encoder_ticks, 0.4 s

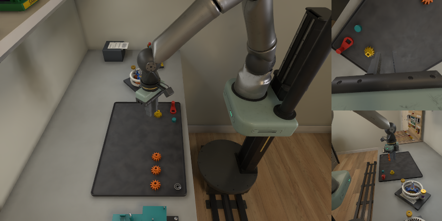R joints -41 27 -22 106 13 49 51, 493 195 95, 0 0 -100, 62 79 0, 25. Torso joints 513. Base. Camera 441 762 662, 0 -71 -71, -100 0 1
1580,2357,1795,3255,2196,2606,2623,25,513,0,0,2048

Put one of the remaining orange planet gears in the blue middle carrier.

1518,2422,1855,3178,2187,2609,2625,25,513,0,0,2048
